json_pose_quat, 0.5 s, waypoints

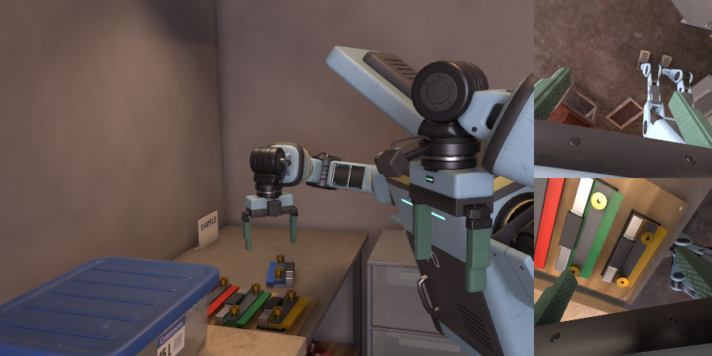R 374 -356 190, -1 0 -100, -99 -13 1, 110. L 311 368 364, 0 1 -100, 0 -100 -1, 110. Base. Camera 653 941 589, -20 -96 -17, -98 21 -3
{"right": {"position": [0.374, -0.356, 0.190], "rotation": [0.004, 0.750, -0.661, -0.001], "gripper": 0.110}, "left": {"position": [0.311, 0.368, 0.364], "rotation": [0.003, -1.000, 0.000, 0.002], "gripper": 0.110}, "base": [0.000, 0.000, 0.000]}

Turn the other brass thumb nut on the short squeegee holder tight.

{"done": true}
